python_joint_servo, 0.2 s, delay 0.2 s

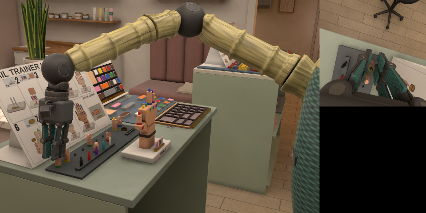R joints 116 12 59 78 -53 -64 -28, 848 101 60, 3 18 -98, 98 -17 0, 16. Torso joints 509. Camera 367 899 481, 21 -93 -30, -97 -23 2
arm.servo_j([2.025, 0.207, 1.029, 1.354, -0.930, -1.122, -0.487])
arm.gripper.move(0.016)
torso.move(0.509)

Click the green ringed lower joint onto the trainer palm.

arm.servo_j([2.055, 0.228, 1.048, 1.375, -0.924, -1.150, -0.479])
arm.gripper.move(0.000)
torso.move(0.508)
